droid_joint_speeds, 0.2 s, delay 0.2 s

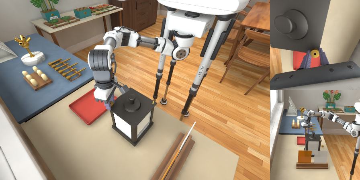R joints 52 104 -79 88 -76 101 -73, 778 -63 207, 0 0 -100, 93 36 0, 26. Torso joints 537. Base. Camera 995 247 662, -55 -43 -71, -61 79 -1

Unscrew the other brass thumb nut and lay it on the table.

[-0.03, -0.09, 0.07, -0.03, -0.06, 0.10, -2.03, 1.00, -0.001, 0.000, 0.000, 0.00]
